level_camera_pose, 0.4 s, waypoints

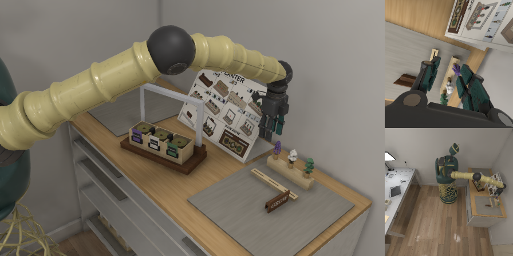R 313 739 1186, 4 100 5, 74 -6 67, 48. Base. Camera 915, 2 53 85, 100 -4 0
R578685546504600505574494567048 B500500500

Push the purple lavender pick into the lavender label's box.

R589693549500600500576500565048
